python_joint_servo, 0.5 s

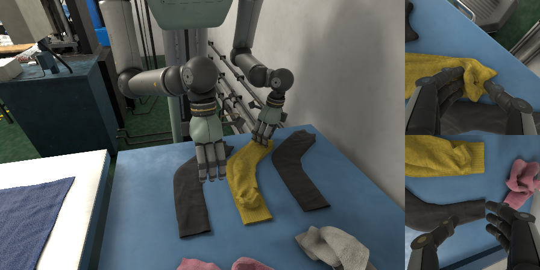R joints 15 2 -30 104 -1 -100 32, 546 -46 980, 32 0 -95, 95 -1 32, 46, tips 0 -32 145, 23 31 147, 0 31 147, -23 31 147. L joints -21 1 -7 120 40 -97 -91, 338 226 861, 6 -10 -99, -52 85 -12, 34, tips 0 28 145, 23 -23 146, 0 -23 146, -23 -23 146. Torso joints 888. Base. Camera 898 -130 1378, -77 15 -62, 21 98 -2
right.servo_j([0.264, 0.030, -0.531, 1.808, -0.016, -1.737, 0.562])
right.gripper.move(0.046)
right.move_thumb(0.000, -0.032, 0.145)
right.move_index(0.023, 0.031, 0.147)
right.move_middle(0.000, 0.031, 0.147)
right.move_ring(-0.023, 0.031, 0.147)
left.servo_j([-0.359, 0.024, -0.120, 2.099, 0.698, -1.689, -1.592])
left.gripper.move(0.034)
left.move_thumb(0.000, 0.028, 0.145)
left.move_index(0.023, -0.023, 0.146)
left.move_middle(0.000, -0.023, 0.146)
left.move_ring(-0.023, -0.023, 0.146)
torso.move(0.888)
base.move(0.000, 0.000, 0.000)

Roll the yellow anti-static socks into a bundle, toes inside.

right.servo_j([0.265, 0.030, -0.531, 1.809, -0.016, -1.739, 0.562])
right.move_middle(0.000, 0.032, 0.146)
left.servo_j([-0.351, -0.003, -0.116, 2.083, 0.697, -1.675, -1.606])
left.gripper.move(0.010)
left.move_thumb(0.000, 0.016, 0.145)
left.move_index(0.023, -0.011, 0.147)
left.move_middle(0.000, -0.012, 0.146)
left.move_ring(-0.023, -0.012, 0.146)
